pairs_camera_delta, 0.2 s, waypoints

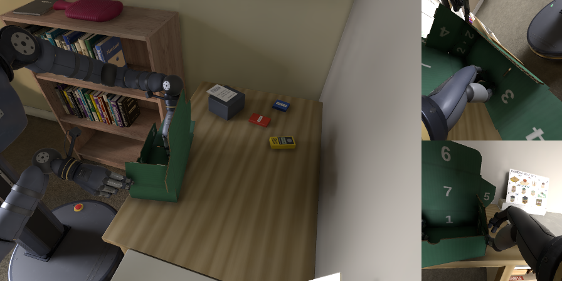R -251 128 775, 66 40 64, 67 7 -74, 13, tips 16 31 123, 22 63 125, 6 56 122, -10 40 61, -21 40 55. L -130 12 990, 22 64 74, 27 -77 58, 22, tips 18 -56 118, 12 -121 116, 3 -65 121, -13 -81 122, -27 -90 109. Base. Camera 1505, -1 -70 -71

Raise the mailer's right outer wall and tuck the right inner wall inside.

R: position x=+5 y=+0 z=+4 rotation rx=-0.1 ry=-0.6 rz=+0.1 grip=+4 thumb thumb_x=-1 thumb_y=-7 thumb_z=+1 index index_x=+1 index_y=-5 index_z=-1 middle middle_x=+0 middle_y=+4 middle_z=+2 ring ring_x=+0 ring_y=+0 ring_z=-2 little little_x=+0 little_y=+0 little_z=-2 | L: position x=-1 y=+16 z=+23 rotation rx=+4.4 ry=-0.5 rz=+0.3 grip=-15 thumb thumb_x=+0 thumb_y=-1 thumb_z=+0 index index_x=+6 index_y=+3 index_z=+3 middle middle_x=+1 middle_y=+9 middle_z=-2 ring ring_x=+0 ring_y=+0 ring_z=+0 little little_x=+0 little_y=-1 little_z=-1
